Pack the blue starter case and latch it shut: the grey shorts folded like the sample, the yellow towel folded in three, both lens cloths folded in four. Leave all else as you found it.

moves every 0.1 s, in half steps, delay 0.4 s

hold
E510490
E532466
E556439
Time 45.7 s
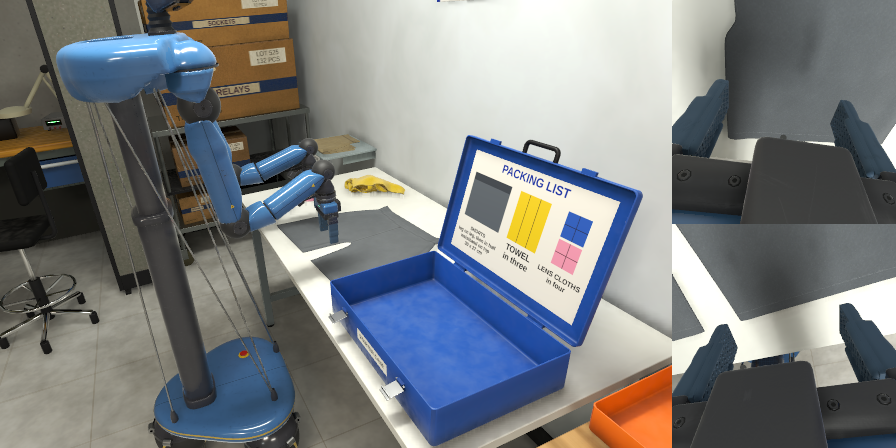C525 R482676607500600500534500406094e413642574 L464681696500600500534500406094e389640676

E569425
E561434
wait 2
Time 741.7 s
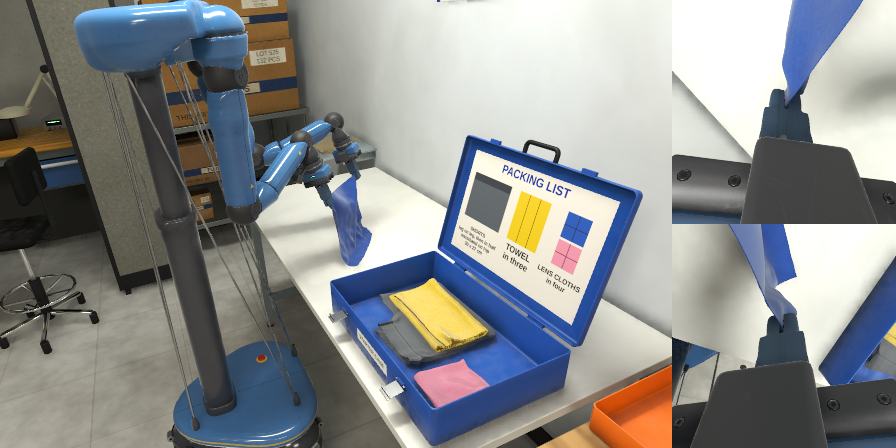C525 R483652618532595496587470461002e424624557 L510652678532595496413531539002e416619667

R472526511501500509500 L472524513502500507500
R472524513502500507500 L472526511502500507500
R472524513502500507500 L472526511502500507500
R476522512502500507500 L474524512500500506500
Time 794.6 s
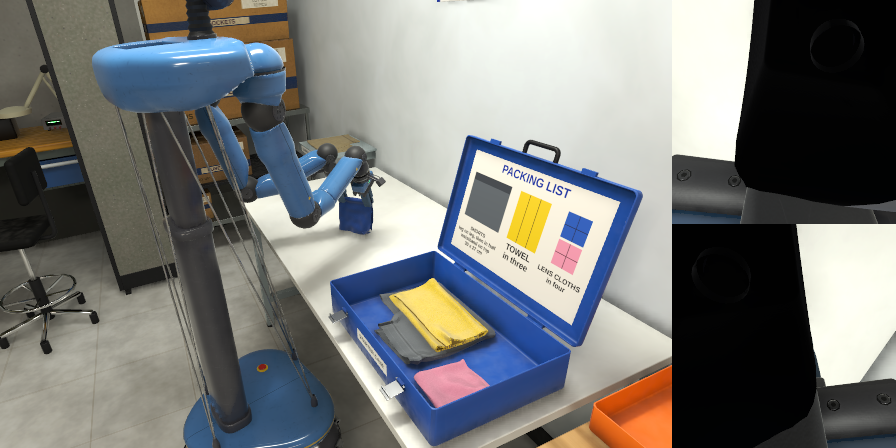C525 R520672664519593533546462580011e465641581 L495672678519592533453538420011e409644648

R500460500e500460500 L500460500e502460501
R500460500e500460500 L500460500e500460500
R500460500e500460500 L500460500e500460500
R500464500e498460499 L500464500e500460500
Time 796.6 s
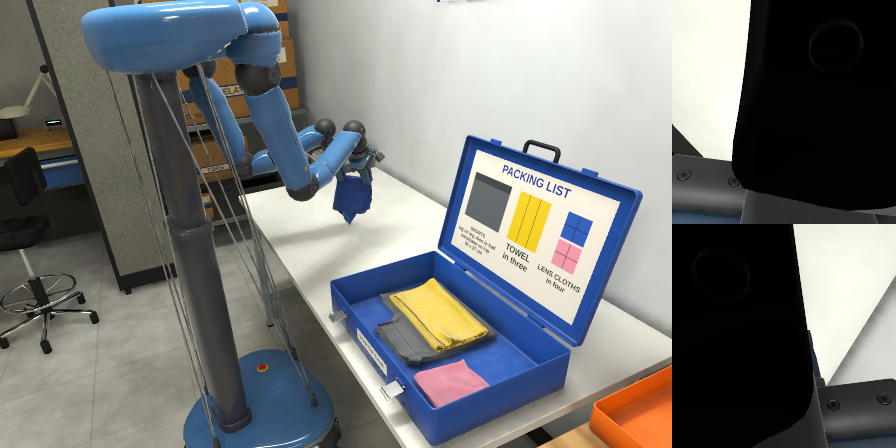C525 R520650664519593533546462580011e465618581 L495650678519592533453538420011e409621648

R500498493502504504500 L504494498501504503500
R503498488504510505500 L509492497504510505500
R504498483504514508500 L513488495506514509500
R504496481508518510500 L515486496508518510500
R503496478508520510500 L518484495508520510500
R503496478507520512500 L519482494507520512500
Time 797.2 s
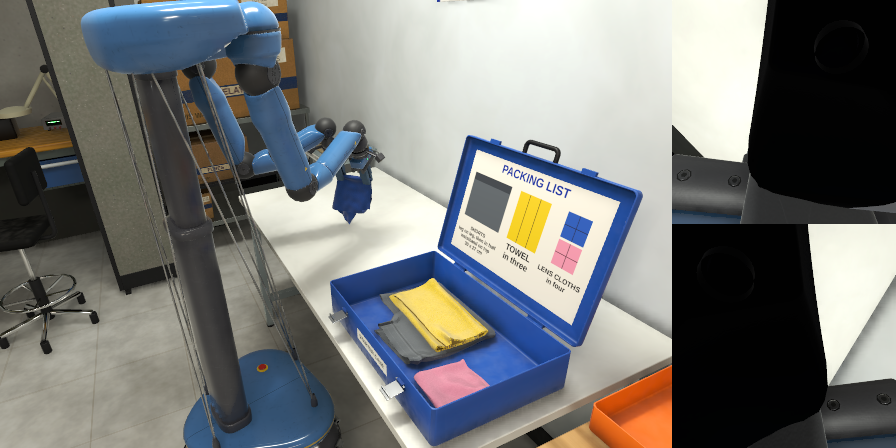C525 R520650663518592534549462578011e465619580 L496649678519593533451538422011e410620648

R504496481508520513500 L519482494508520513500
R502496482509520511500 L518482495509520511500
R502496482509520511500 L519482494510520510500
R501494484510522510500 L519484494510520510500
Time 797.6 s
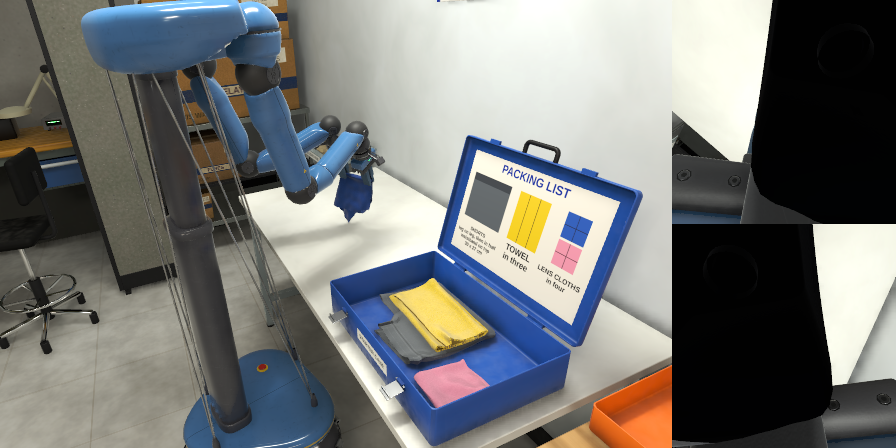C525 R521649659516592536562462569011e465620577 L500646677516592535438537431011e416619648

R501496484510522510500 L519482494510522510500
R501496484512520508500 L518482495512522508500
R500496486512520508500 L519482494512520508500
R499496487512520508500 L519482494512520508500
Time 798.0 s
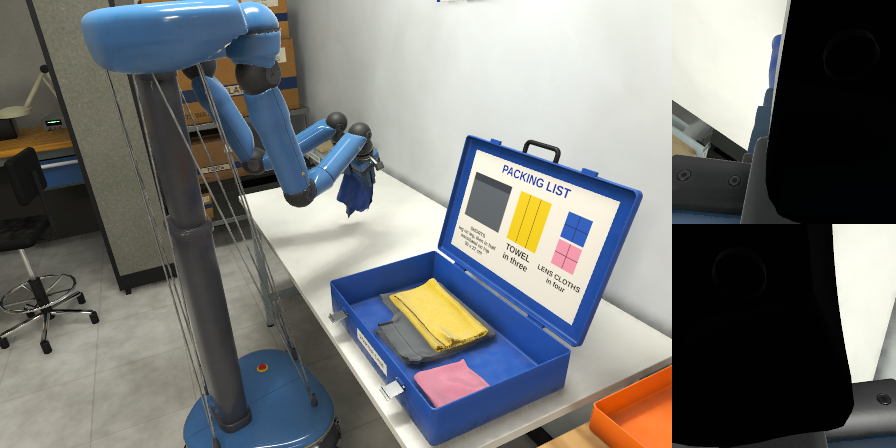C525 R522649655514591540575464555011e463621573 L504643675514591540425536445011e421617647

R500496490512520508500 L516482494512520508500
R500496490512520508500 L518482495512520508500
R498496492513520506500 L519482494513520506500
R498496492513520506500 L519484494514520505500
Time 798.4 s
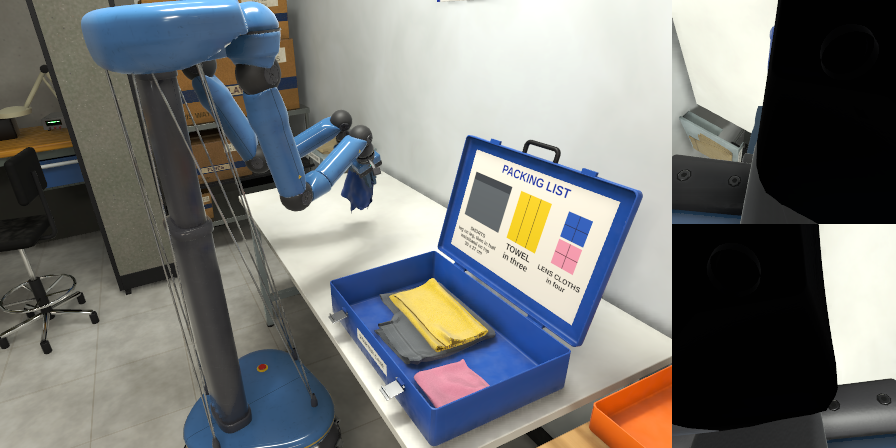C525 R522648651515588546585465539011e461622569 L508639674515588545415534461011e425615646

R500494493514522505500 L519482494512522503500
R499494494512522503500 L518482495512522503500
R498496496512520503500 L518482495514520505500
R501496498514520505500 L519482494514520505500
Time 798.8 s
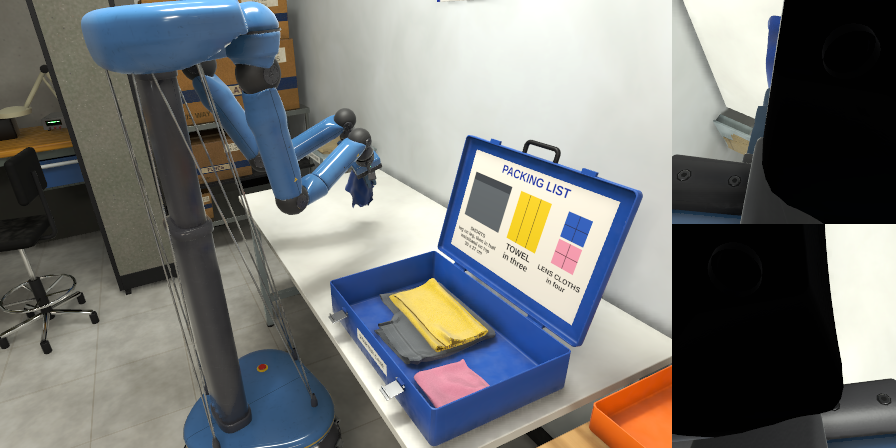C525 R522647650517585550591467524011e458622566 L512635673517585550408532476011e427614645

R503494499514520505500 L519484494515520503500
R503492499513520502500 L519484494514520500500
R502494501514520500500 L518482495513522502500
R501494503514520500500 L518482495513522502500
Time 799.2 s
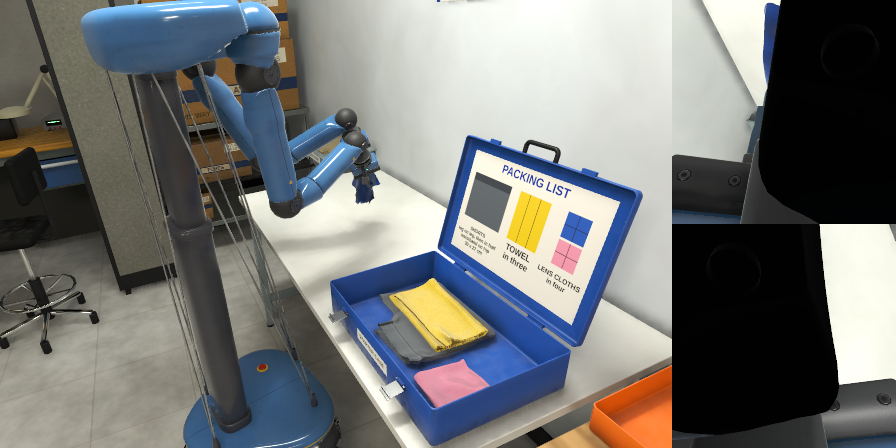C525 R522646648523580555595469506011e454623562 L516632672522580555405530494011e428613643

R501494503514520500500 L518482495514520500500
R502494501513518502500 L516484494513518499500
R502494501512516501500 L513488495510516500500
R502496501507512500500 L509492497507512500500
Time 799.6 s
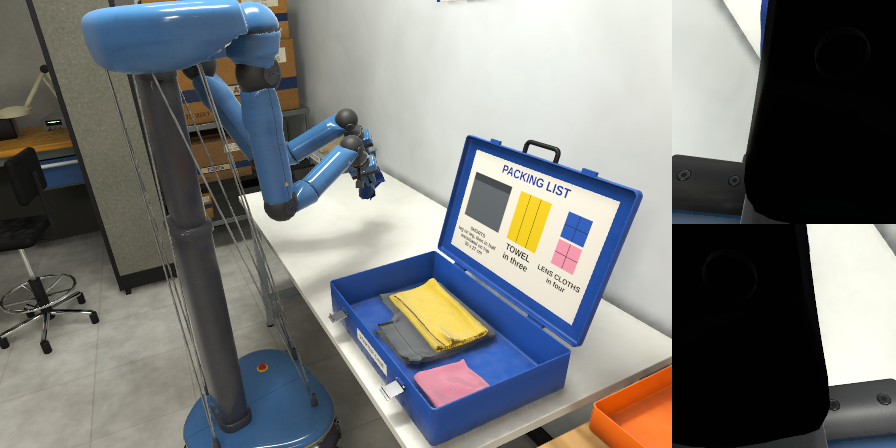C525 R522645648530575560595472487011e451623559 L520628671530575559405528513011e428613642

R501498503504506501500 L506494499504506501500
L503496499503502499500
hold
hold
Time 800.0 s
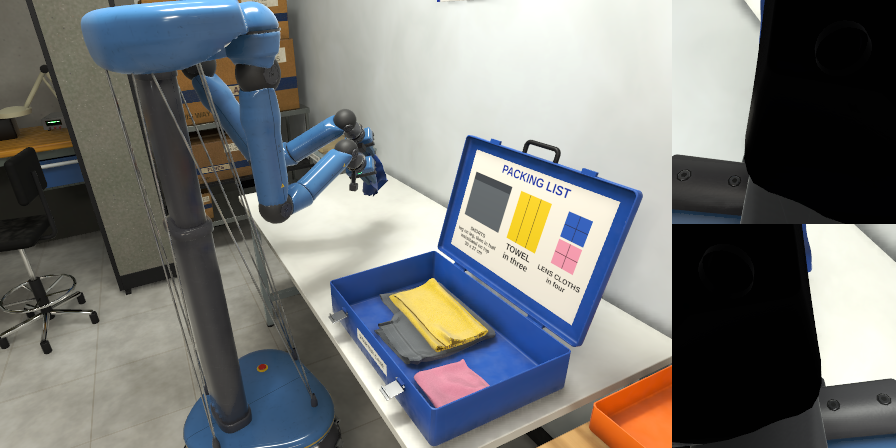C525 R523644649539568562592475470011e447624555 L524625670539569561408525530011e427614641

hold
hold
hold
hold
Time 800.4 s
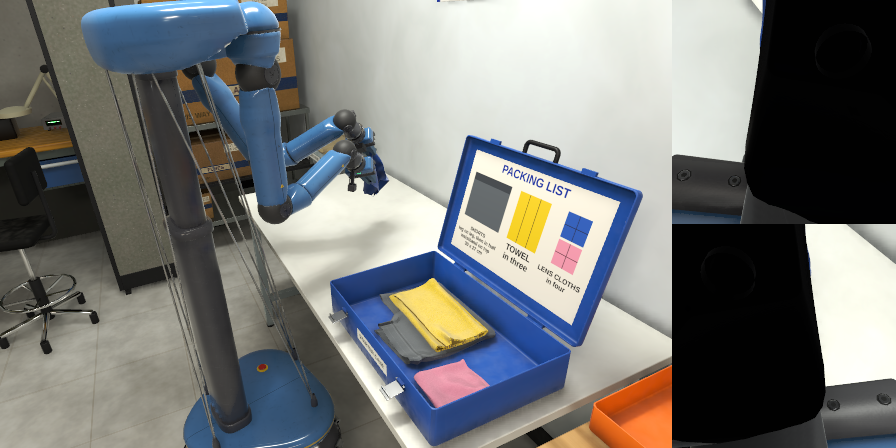C525 R523643649540568562592476468011e447624555 L525624669540568562409525532011e427614641

hold
hold
hold
L500498500
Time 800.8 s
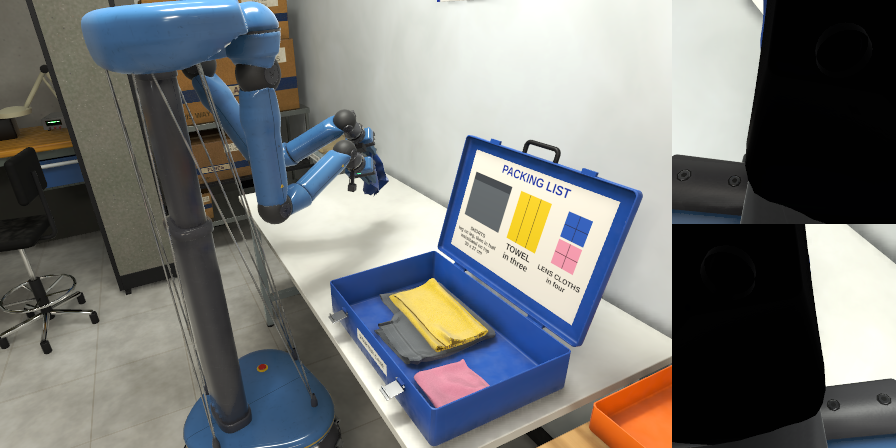C525 R523643649540568562592476468011e447624555 L525624669540568562409525532011e427614641

hold
hold
hold
hold
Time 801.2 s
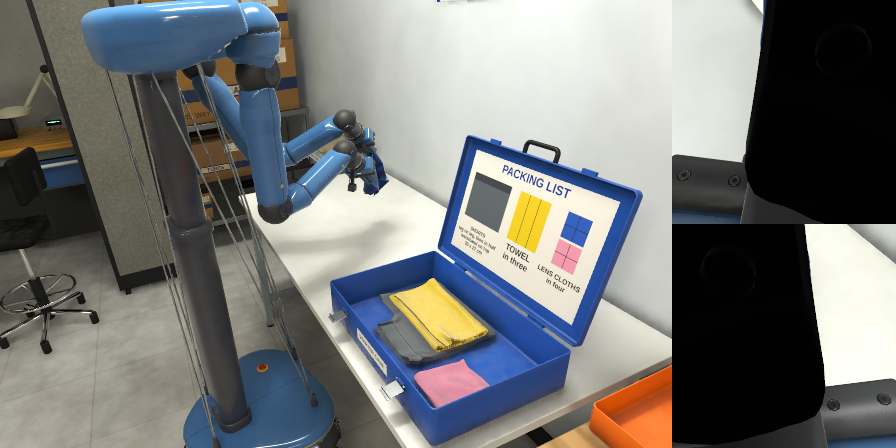C525 R523643649539568562592476468011e447624555 L525624669540568562409525532011e427614641

R500500500502500501500
R501502503504500501500
R500506507509498501500
R500508510513496502500
R502508511516496501500
R501510513519496501500
R500510514519496501500
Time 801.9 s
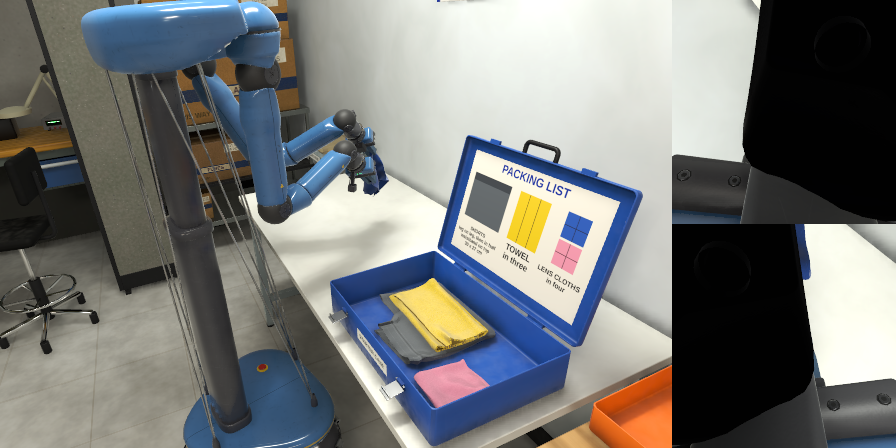C525 R523644650539566564592477468011e447624555 L525624669540568562409525532011e427614641

R502508516518494502500
R502508516518494502500
R502508516518494502500
R501508513518492502500
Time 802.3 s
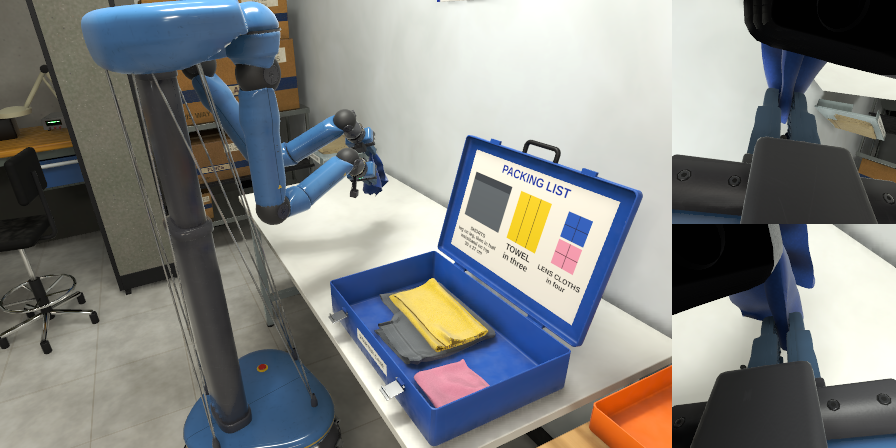C525 R523646652536559572593481468011e446623554 L525624669540568562409525532011e427614641

R501508513519492501500
R500508514519494501500
R500508514518494502500
R501506513516494501500
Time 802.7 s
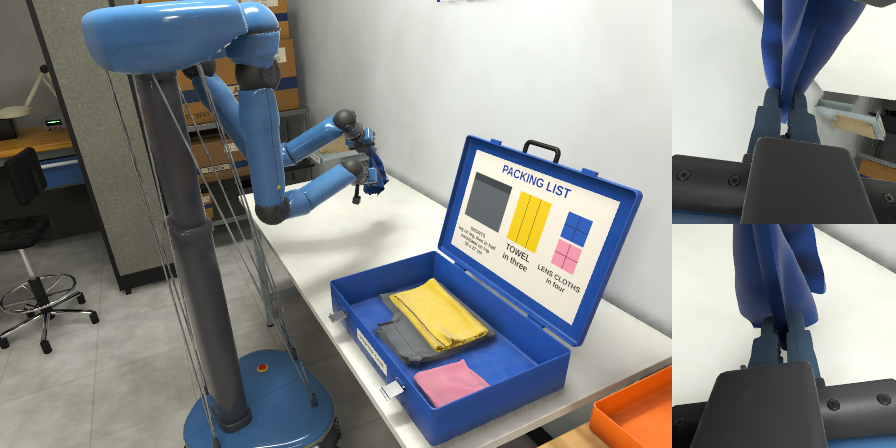C525 R523648656532550581595487470011e446623554 L525624669540568562409525532011e427614641

R502506511514494500500
R500506507509496501500
R499504504504498501500
hold
